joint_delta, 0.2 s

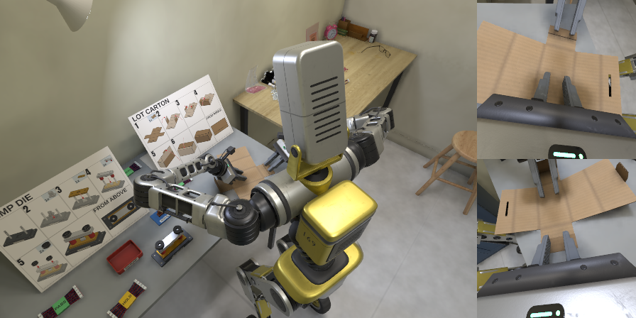R joints 51 68 -83 115 -68 31 -63, 365 -134 20, 14 78 -62, 99 -17 0, 26. L joints 83 34 -114 100 -57 31 -62, 386 -7 22, -12 -70 -70, -99 17 0, 26. Torso joints 362. Base. Camera -273 435 991, 57 -37 -74, -56 -83 -1

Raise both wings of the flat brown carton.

R503504502503501503502500 L488496500491497496493500 B500500500
